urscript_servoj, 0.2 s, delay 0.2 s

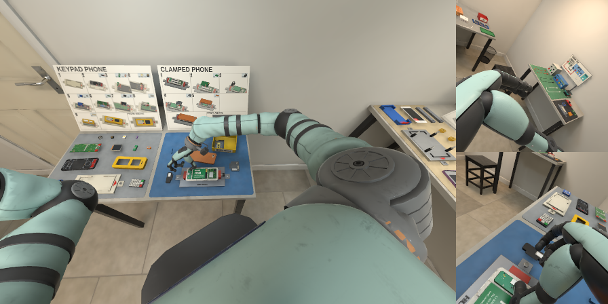R joints 52 41 -66 89 113 -56 -4, 412 -42 906, -35 17 -92, 40 92 2, 33, tips 13 8 92, 13 71 93, 5 36 62. L joints 67 -2 38 133 72 100 -132, 354 491 1366, 74 66 -17, 68 -70 21, 81, tips 13 10 103, 18 -89 104, 3 -89 105. Torso joints 339. Base. Head -31 53. Camera 78 -38 1458, 48 -31 -82, -51 -86 2
servoj([0.9113, 0.7221, -1.1443, 1.5589, 1.9652, -0.9753, -0.0712]) # right
rq_move(151) # right
set_thumb([0.013, 0.008, 0.092]) # right
set_index([0.013, 0.071, 0.093]) # right
set_middle([0.005, 0.036, 0.062]) # right
servoj([1.1740, -0.0399, 0.6650, 2.3140, 1.2580, 1.7444, -2.3026]) # left
rq_move(0) # left
set_thumb([0.013, 0.010, 0.103]) # left
set_index([0.018, -0.089, 0.104]) # left
set_middle([0.003, -0.089, 0.105]) # left
set_torso([0.339])
set_base([0.000, 0.000, 0.0000])
set_head([-0.5380, 0.9238])

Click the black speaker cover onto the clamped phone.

servoj([0.9025, 0.7657, -1.1999, 1.6956, 1.5656, -0.7506, 0.3969]) # right
set_index([0.012, 0.071, 0.093]) # right
set_middle([0.005, 0.037, 0.062]) # right
set_base([0.000, 0.000, -0.0001])
